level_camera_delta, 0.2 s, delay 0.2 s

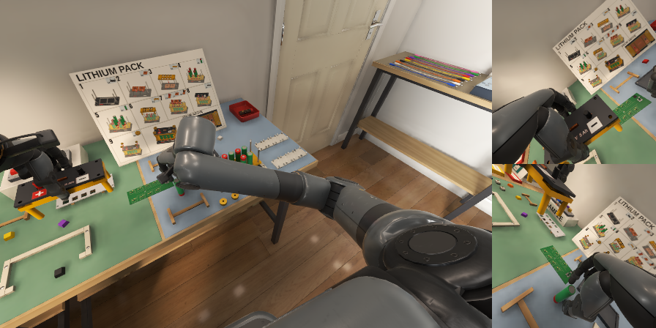R -192 439 355, -1 100 0, -79 -1 62, 18, tips 16 22 124, 26 70 125, 6 44 75, -13 40 67. L -381 323 259, -1 100 0, 52 1 -85, 54, tips 17 -10 124, 27 -81 125, 6 -81 124, -14 -43 56. Base. Camera 505, 0 73 69, 100 0 0

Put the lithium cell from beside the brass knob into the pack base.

R500501499500500501490t500507499i499493500m500500500r500500500 L500499500500500500485t502478497i499511499m500511497r500500500 B500500500
